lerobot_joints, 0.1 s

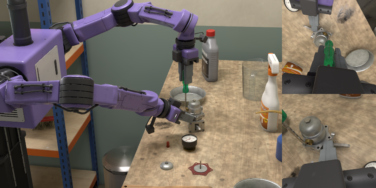R joints 104 18 57 93 21 27 -98, 614 71 64, 63 56 -53, 67 -74 1, 0. L joints 111 23 76 67 -32 -114 -60, 594 125 194, 0 0 -100, -64 77 0, 23. Torso joints 763. Camera 789 -1416 878, -21 88 -43, 98 21 -4
{"right_j1.pos": 103.9, "right_j2.pos": 17.5, "right_j3.pos": 56.6, "right_j4.pos": 93.5, "right_j5.pos": 20.9, "right_j6.pos": 26.8, "right_j7.pos": -97.7, "right_grip.pos": 0, "left_j1.pos": 111.4, "left_j2.pos": 22.7, "left_j3.pos": 76.3, "left_j4.pos": 67.3, "left_j5.pos": -32.4, "left_j6.pos": -113.9, "left_j7.pos": -59.6, "left_grip.pos": 24, "t1.pos": 763.4}

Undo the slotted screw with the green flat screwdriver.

{"right_j1.pos": 103.7, "right_j2.pos": 16.7, "right_j3.pos": 55.8, "right_j4.pos": 92.6, "right_j5.pos": 22.1, "right_j6.pos": 26.1, "right_j7.pos": -97.8, "right_grip.pos": 0, "left_j1.pos": 105.8, "left_j2.pos": 23.2, "left_j3.pos": 85.5, "left_j4.pos": 66.7, "left_j5.pos": -36.3, "left_j6.pos": -120.2, "left_j7.pos": -92.7, "left_grip.pos": 0, "t1.pos": 763.2}
